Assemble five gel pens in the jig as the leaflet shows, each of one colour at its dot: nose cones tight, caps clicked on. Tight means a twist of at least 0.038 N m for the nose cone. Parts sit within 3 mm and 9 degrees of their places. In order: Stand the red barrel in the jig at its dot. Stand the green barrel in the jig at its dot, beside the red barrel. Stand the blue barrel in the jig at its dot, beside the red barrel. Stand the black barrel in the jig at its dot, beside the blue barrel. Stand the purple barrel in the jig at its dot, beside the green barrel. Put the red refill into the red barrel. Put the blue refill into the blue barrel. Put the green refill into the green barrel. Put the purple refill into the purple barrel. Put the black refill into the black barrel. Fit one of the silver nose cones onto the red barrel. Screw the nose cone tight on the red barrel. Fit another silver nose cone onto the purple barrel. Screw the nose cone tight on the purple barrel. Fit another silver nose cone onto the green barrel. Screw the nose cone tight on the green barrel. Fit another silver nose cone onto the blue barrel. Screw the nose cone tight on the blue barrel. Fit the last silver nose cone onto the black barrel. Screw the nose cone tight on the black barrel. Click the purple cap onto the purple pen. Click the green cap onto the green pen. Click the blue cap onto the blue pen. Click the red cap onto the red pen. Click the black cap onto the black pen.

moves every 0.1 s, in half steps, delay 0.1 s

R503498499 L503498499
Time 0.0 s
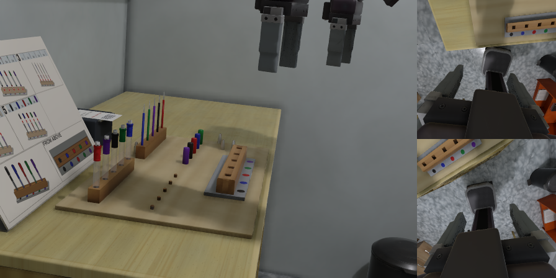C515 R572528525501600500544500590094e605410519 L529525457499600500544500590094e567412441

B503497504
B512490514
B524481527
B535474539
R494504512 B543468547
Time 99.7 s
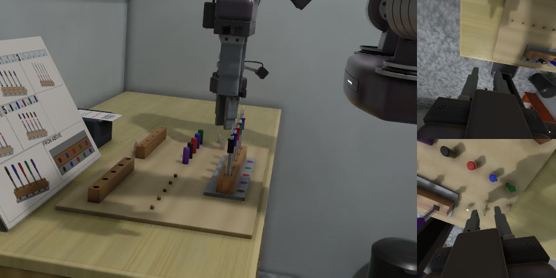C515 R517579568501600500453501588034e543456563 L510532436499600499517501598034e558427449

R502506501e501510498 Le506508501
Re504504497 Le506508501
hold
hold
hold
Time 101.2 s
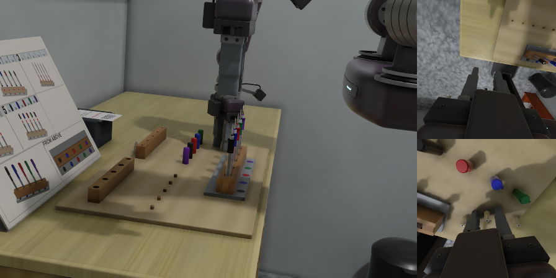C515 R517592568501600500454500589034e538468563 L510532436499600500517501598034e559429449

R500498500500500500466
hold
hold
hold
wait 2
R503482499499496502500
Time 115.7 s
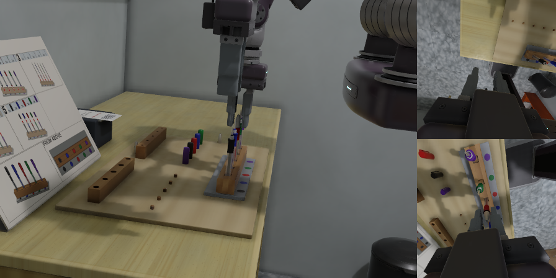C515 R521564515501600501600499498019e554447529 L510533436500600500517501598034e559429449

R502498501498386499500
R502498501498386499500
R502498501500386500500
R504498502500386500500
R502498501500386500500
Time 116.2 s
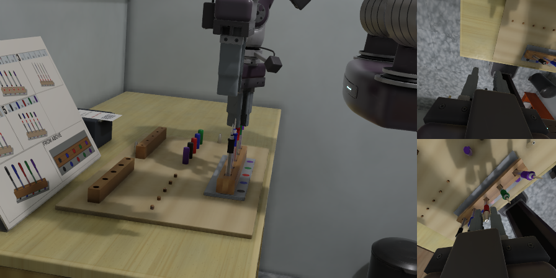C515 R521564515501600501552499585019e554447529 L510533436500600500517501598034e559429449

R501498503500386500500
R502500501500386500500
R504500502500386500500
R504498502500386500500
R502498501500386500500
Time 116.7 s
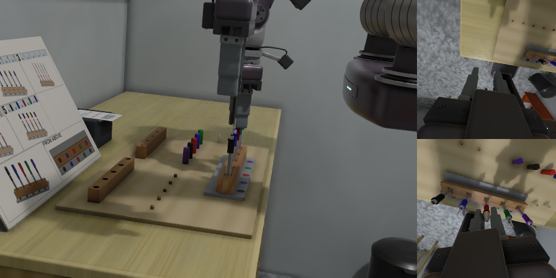C515 R521564515501600501452500588019e554447529 L510533436500600500517501598034e559429449

R502498501500388500500
R502498501500388500500
R502498501500386500500
R502498501500386500500
R504498502500386500500
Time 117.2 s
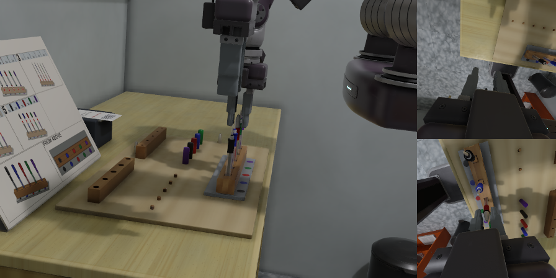C515 R521564515501600500400501504019e554447529 L510533436499600500517501598034e559429449

R504498502500386500500
R502500501500388500500
R502500501500386500500
R502498501500386500500
R504498502500386500500
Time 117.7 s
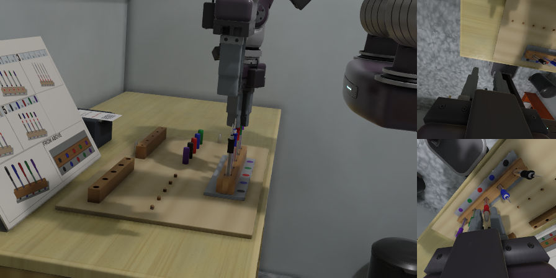C515 R521564515501600501446501416019e554447529 L510533436499600500517501598034e559429449

R504498502500386500500
R504498502498394499500
R502498501497432501500
R501498503499474502500
hold
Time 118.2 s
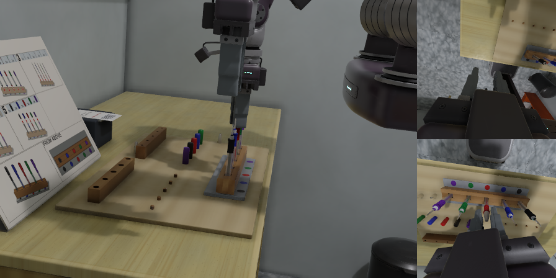C515 R521564515501600500516500401019e554447529 L510533436500600500517501598034e559429449

R502498501
R502498501500508500481
R502500501500546500500
R502500501500588500500
R504500502500610500500
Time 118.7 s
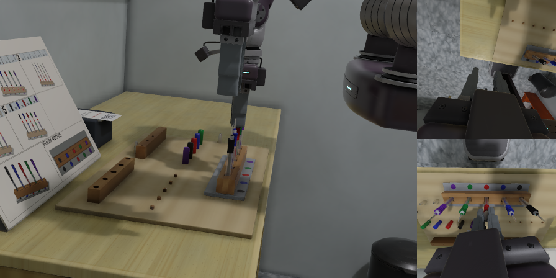C515 R521564515501600500484501401010e554447529 L510533436499600500517501598034e559429449

R504500502500614500500
R502500501500616500500
R502500501500616500500
R502500501500614500500
R502500501500614500500
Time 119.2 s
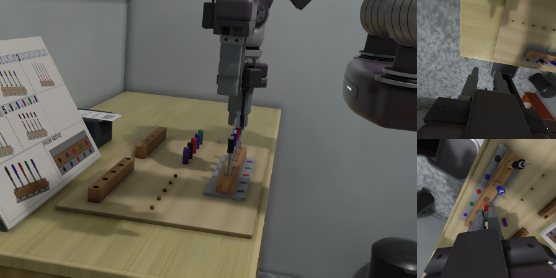C515 R521564515501600500407501465010e554447529 L510533436499600500517501598034e559429449

R502500501500614500500
R502500501500614500500
R502500501500614500500
R502500501500614500500
R504500502502614501500
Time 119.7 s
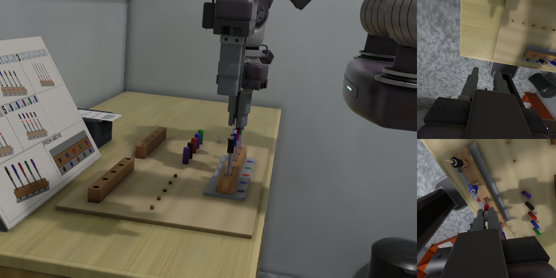C515 R521564515501600500423501563010e554447529 L510533436499600500517501598034e559429449

R504500502502614501500
R502500501500614500500
R502500501500614500500
R502500501500614500500
R504500502499614502500
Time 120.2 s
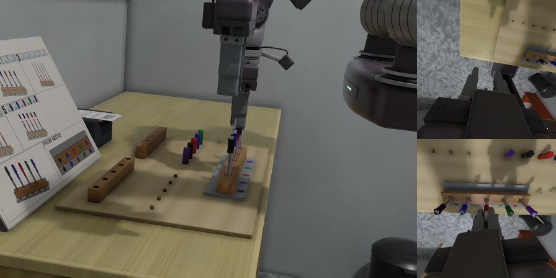C515 R521564515501600501516499599010e554447529 L510533436499600500517501598034e559429449

R503500504499614502500
R503500504500614500500
R502500501500614500500
R502500501500614500500
R502500501500612500500
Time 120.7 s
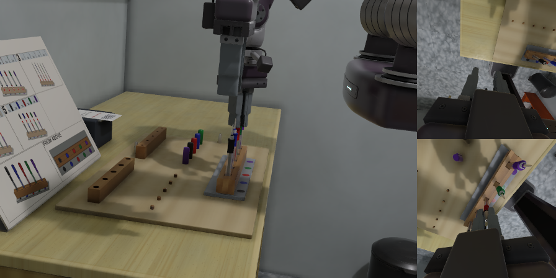C515 R521564515501600500593499536010e554447529 L510533436499600500517501598034e559429449

R502500501500612500500
R502500501500614500500
R504500502500614500500
R504500502500614500500
R502500501502606501500
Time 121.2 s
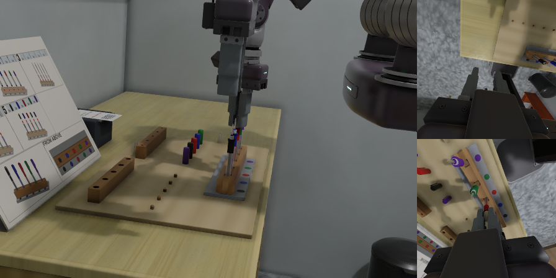C515 R521564515501600500578499438010e554447529 L510533436499600500517501598034e559429449

R502500501502568501500
R502498501500526500500
hold
hold
hold
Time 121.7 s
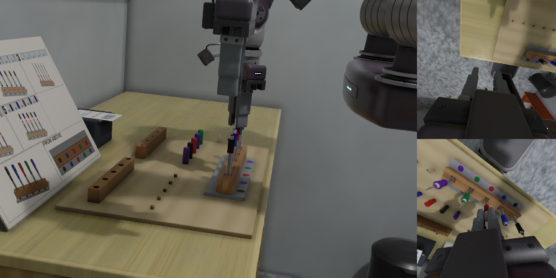C515 R521564515501600500556500417010e554447529 L510533436500600500517501598034e559429449

R504500502500456500510
R504500502500412500509
R504500502500392500500
R502500501500390500500
R502500501500390500500
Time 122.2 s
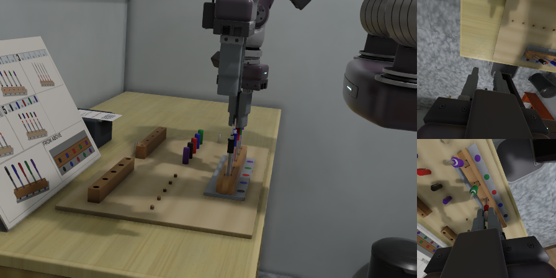C515 R521564515501600501596500474010e554447529 L510533436499600500517501598034e559429449

R502500501500390500500
R504498502500390500500
R504498502500392500500
R502498501498392499500
R501498503498392499500
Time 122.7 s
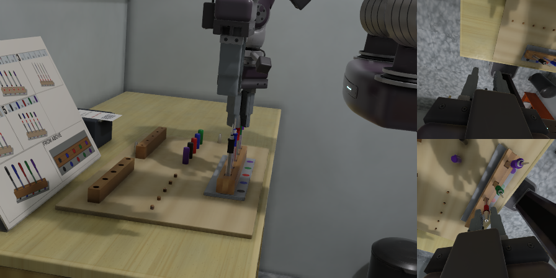C515 R521564515501600500574499567019e554447529 L510533436499600500517501598034e559429449

R501498503500390500500
R502498501500390500500
R503498499500392500500
R502498501500392500500
R504498502500390500500
